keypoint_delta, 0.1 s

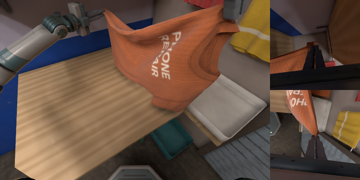R 185 73 257, 52 84 15, 73 -53 44, 3. L -173 220 718, 59 3 81, 3 -100 2, 4. Base. Head 0 50. Camera 1348, 0 77 64, 100 0 0

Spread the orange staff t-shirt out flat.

R500501499504497503498502499 L495500506500503501501494501 B500500500
